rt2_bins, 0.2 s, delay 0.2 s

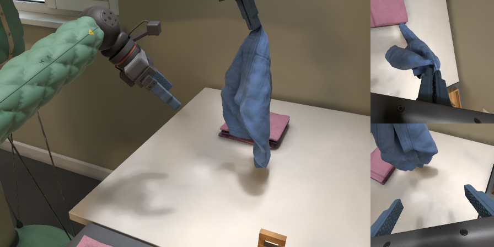R 673 -52 297, 63 26 -73, 43 -90 5, 110. L 834 88 434, 42 4 -91, 75 -57 32, 3. Base. Camera 903 -763 622, -23 85 -47, 96 26 0

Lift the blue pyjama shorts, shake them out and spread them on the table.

0 123 135 128 128 134 125 0 128 128 128 128 128 128 255 128 128 128
